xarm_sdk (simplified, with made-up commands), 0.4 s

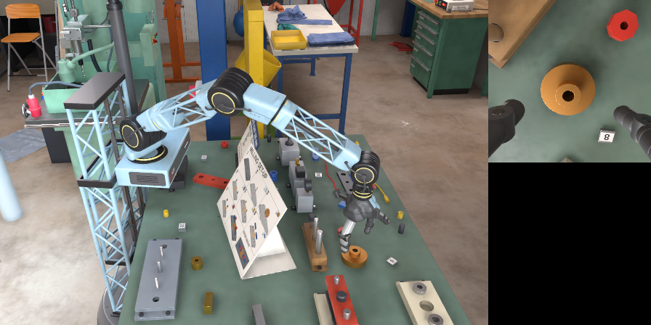R 859 -284 99, 2 1 -100, 64 77 2, 100, tips 0 -62 176, 30 124 157, 0 60 178, -30 125 157. Base. Camera 661 -1439 1103, -13 84 -53, 99 13 -2
arm.set_servo_cartesian([858.7, -284.3, 98.7, 178.8, 0.3, 140.1])
arm.set_gripper_position(555)
arm.move_thumb(0.0, -62.4, 175.8)
arm.move_index(30.3, 124.4, 156.9)
arm.move_middle(0.0, 60.4, 177.7)
arm.move_ring(-30.3, 125.0, 156.5)
base.move(0.0, 0.0, 0.0)

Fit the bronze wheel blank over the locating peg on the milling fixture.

arm.set_servo_cartesian([858.3, -284.4, 88.3, 178.7, 0.4, 140.2])
arm.set_gripper_position(559)
arm.move_thumb(0.0, -62.8, 175.8)
arm.move_index(30.3, 124.5, 156.8)
arm.move_middle(0.0, 60.7, 177.7)
